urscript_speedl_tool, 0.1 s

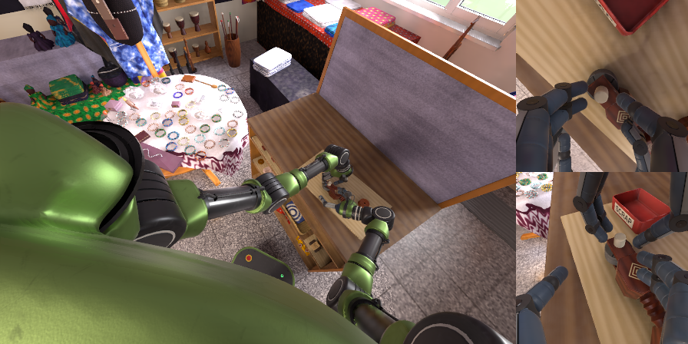R 356 821 337, -25 56 79, 94 -4 33, 84, tips 0 -51 145, 12 50 147, -12 50 147. L 367 818 402, -6 100 0, 99 6 -11, 34, tips 0 26 145, 12 -25 147, -12 -25 147. Base. Camera 890, 0 87 49, 100 0 0

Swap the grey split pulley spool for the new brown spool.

speedl(in_tool([0.000, 0.000, 0.000, 0.00, 0.00, 0.00]), a=5) # right
rq_move(89) # right
set_thumb([0.000, 0.000, 0.000]) # right
set_index([0.000, 0.000, 0.000]) # right
set_middle([0.000, 0.000, 0.000]) # right
speedl(in_tool([0.001, -0.003, 0.008, 0.00, 0.00, 0.00]), a=5) # left
rq_move(202) # left
set_thumb([0.000, -0.012, 0.000]) # left
set_index([0.000, 0.012, 0.000]) # left
set_middle([0.000, 0.012, 0.000]) # left
set_base([0.000, 0.000, 0.00])
